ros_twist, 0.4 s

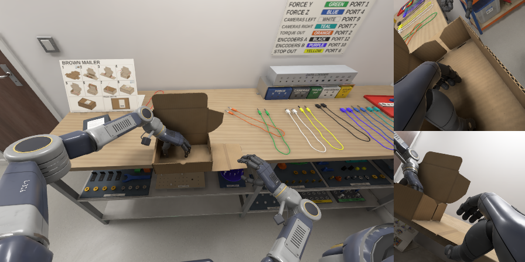R 443 -225 916, 63 59 -50, 52 16 84, 60, tips 15 10 125, 21 85 126, 4 83 126, -12 84 121, -28 85 109. L 555 46 897, -9 -1 -100, 3 100 -1, 73, tips 14 -2 124, 21 -89 125, 4 -91 124, -13 -90 122, -28 -92 108. Base. Head -5 44. Camera 112 -8 1471, 72 -6 -69, -9 -100 0

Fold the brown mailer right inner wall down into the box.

right_twist: {linear: {x: -0.082, y: -0.042, z: -0.117}, angular: {x: 0.06, y: -0.65, z: 0.17}}
right_gripper: {position: 0.043}
right_thumb: {thumb_x: 0.000, thumb_y: 0.019, thumb_z: -0.001}
right_index: {index_x: 0.000, index_y: -0.010, index_z: 0.000}
right_middle: {middle_x: 0.000, middle_y: -0.003, middle_z: -0.002}
right_ring: {ring_x: 0.000, ring_y: 0.000, ring_z: 0.000}
right_little: {little_x: 0.000, little_y: 0.000, little_z: 0.000}
left_twist: {linear: {x: 0.000, y: 0.000, z: 0.000}, angular: {x: 0.00, y: 0.00, z: 0.00}}
left_gripper: {position: 0.070}
left_thumb: {thumb_x: 0.000, thumb_y: 0.000, thumb_z: 0.000}
left_index: {index_x: 0.000, index_y: 0.000, index_z: 0.000}
left_middle: {middle_x: 0.000, middle_y: 0.000, middle_z: 0.000}
left_ring: {ring_x: 0.000, ring_y: 0.000, ring_z: 0.000}
left_little: {little_x: 0.000, little_y: 0.000, little_z: 0.000}
cmd_vel: {linear: {x: 0.000, y: 0.000}, angular: {z: 0.000}}
head: {pan: 0.00, tilt: 0.00}
